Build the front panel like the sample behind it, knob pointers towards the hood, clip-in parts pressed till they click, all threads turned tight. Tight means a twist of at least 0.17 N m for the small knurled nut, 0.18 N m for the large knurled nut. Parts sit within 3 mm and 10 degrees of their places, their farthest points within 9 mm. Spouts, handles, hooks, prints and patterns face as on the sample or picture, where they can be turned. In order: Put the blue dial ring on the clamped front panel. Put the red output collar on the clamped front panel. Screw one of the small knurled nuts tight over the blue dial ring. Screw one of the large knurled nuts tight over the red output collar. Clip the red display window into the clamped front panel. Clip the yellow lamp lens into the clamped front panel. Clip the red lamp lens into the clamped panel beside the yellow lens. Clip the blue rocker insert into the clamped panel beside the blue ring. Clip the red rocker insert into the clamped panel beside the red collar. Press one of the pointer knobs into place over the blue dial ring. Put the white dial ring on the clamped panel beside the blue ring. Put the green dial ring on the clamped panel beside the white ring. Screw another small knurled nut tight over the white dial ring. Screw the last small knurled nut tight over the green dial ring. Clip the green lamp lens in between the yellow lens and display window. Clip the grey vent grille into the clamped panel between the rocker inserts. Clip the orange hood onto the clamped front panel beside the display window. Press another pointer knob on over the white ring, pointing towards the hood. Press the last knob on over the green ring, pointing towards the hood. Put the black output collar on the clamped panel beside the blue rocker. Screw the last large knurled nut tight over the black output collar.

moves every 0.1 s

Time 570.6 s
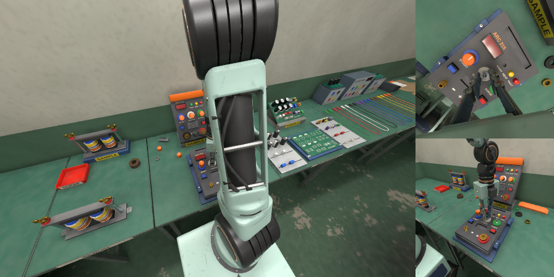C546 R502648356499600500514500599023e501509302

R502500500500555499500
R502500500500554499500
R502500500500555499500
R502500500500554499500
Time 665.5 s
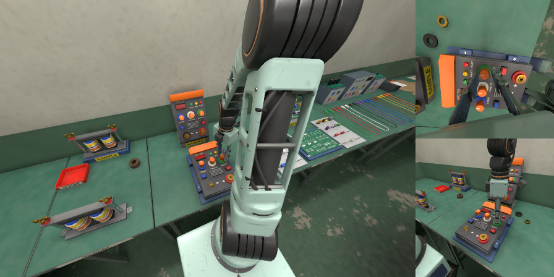C546 R516642361500600500568500427036e520507302

R500494501
R500487502500501500500
R499479510500505500500
R498475522500509500500
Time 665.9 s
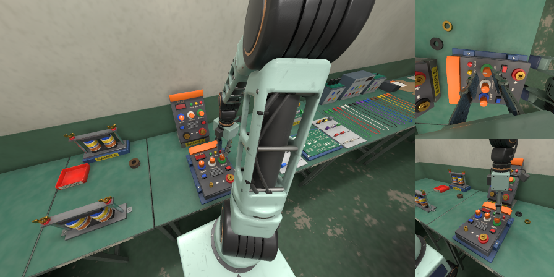C546 R516635364500600500564500423036e519506300

R496481533500511500500
R495489539500511500523
R496498537500510500500
R497503530500508500500
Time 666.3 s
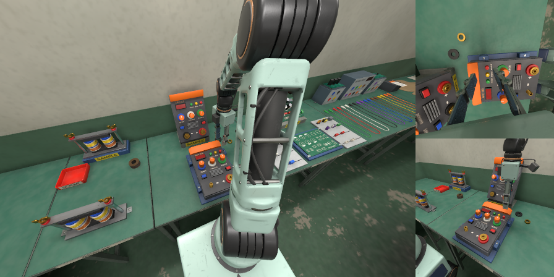C546 R514631380500600500551500414054e519509308

R498505518500505500500
R499506509501503500500
R500504503
hold
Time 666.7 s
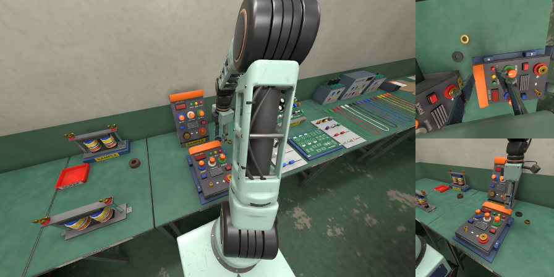C546 R514633383500600500548500412059e519512313

R500500500500500500500
hold
B498500500
B490500500
B475500500
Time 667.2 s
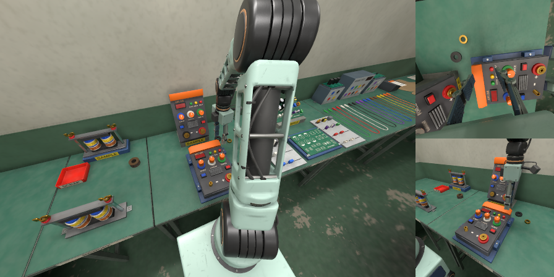C546 R514633383500600500548499412059e518512313

B461501500
B454501499
B457500499
B468500500
